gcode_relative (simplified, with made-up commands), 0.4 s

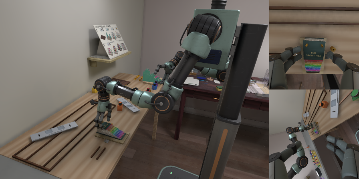R 332 -74 251, 35 79 -50, -30 -41 -86, 67, tips 0 -43 142, 12 41 143, -12 41 143. L 485 313 63, 0 0 -100, 8 -100 0, 68, tips 0 43 142, 12 -42 143, -12 -41 143. Base. Camera -8 975 615, 40 -83 -39, -89 -45 5

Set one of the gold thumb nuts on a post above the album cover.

T1 G91 G1 X-0.3 Y0.0 Z0.1 A0.0 B0.0 C0.0 S66.9
T2 G91 G1 X-0.5 Y0.0 Z3.5 A0.0 B0.0 C0.0 S66.1
T2 M100 (thumb) 0.0 -1.1 -0.2
